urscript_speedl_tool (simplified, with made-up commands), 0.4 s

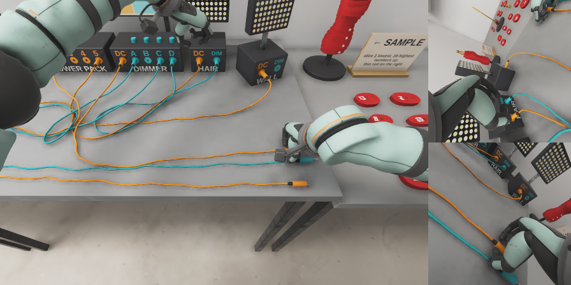R 174 406 287, 0 100 0, 2 0 100, 10, tips 14 23 90, 15 55 91, 5 36 62. L -50 260 513, -9 94 33, -97 0 -25, 8, tips 15 -25 90, 15 -55 91, 5 -36 62. Base. Head 0 34. Camera 1204, 0 79 61, 100 0 0

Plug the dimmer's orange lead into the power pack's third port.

right: speedl(in_tool([0.000, 0.000, 0.000, 0.00, 0.00, 0.00]), a=5)
right: rq_move(245)
right: set_thumb([0.000, 0.013, 0.000])
right: set_index([0.000, -0.013, -0.002])
right: set_middle([0.000, 0.000, 0.000])
left: speedl(in_tool([0.000, 0.000, 0.000, 0.00, 0.00, 0.00]), a=5)
left: rq_move(229)
left: set_thumb([0.000, 0.000, 0.000])
left: set_index([0.000, 0.000, 0.000])
left: set_middle([0.000, 0.000, 0.000])
set_base([0.000, 0.000, 0.000])
set_head([0.00, 0.00])
